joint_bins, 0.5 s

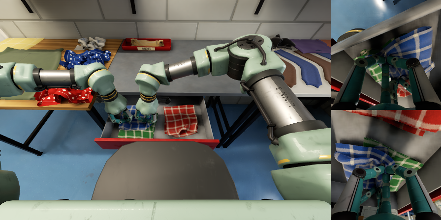R joints 97 4 -108 97 -104 74 83, 426 91 713, -3 16 -99, -98 21 6, 3, tips 0 -11 144, 8 3 142, -8 5 142. L joints 96 47 -108 116 -110 82 51, 426 190 712, -5 -14 -99, 99 12 -7, 4, tips 0 11 143, 8 -4 142, -8 -6 142. Torso joints 173. Base. Head 0 52. Camera 101 2 1202, 62 0 -79, 0 -100 0

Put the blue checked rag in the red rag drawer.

126 127 127 132 124 126 135 31 128 128 128 128 128 128 128 128 128 125 129 126 131 125 127 131 27 128 128 128 128 128 128 128 128 128 128 128 128 128 128 128
